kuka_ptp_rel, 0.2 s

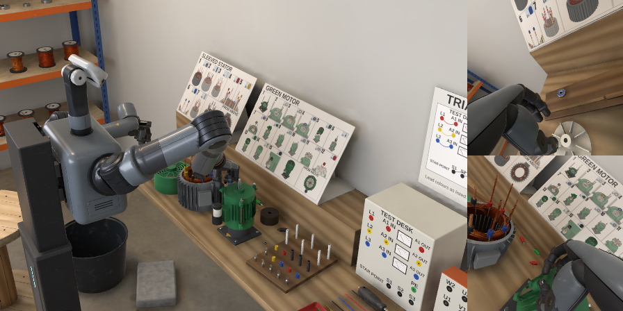R joints 118 58 -132 129 40 -36 104, 521 -55 185, -1 0 -100, 95 31 -1, 5, tips 16 31 108, 25 61 109, 6 44 75, -13 40 67. L joints -17 52 8 120 22 -79 61, 452 505 119, 0 0 -100, -70 -72 0, 36, tips 17 -20 123, 26 -73 125, 6 -73 125, -13 -40 67. Torso joints 660. Base. Camera -402 -1596 1292, 46 74 -48, 85 -53 0

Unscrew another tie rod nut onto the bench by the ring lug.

R: PTP_REL {A1 -2.59, A2 -5.24, A3 7.38, A4 -0.12, A5 11.14, A6 -18.76, A7 15.07}
R: GRIP(3.7)
L: PTP_REL {A1 -0.06, A2 -0.02, A3 0.05, A4 -0.05, A5 0.03, A6 0.10, A7 -0.04}
L: GRIP(36.4)
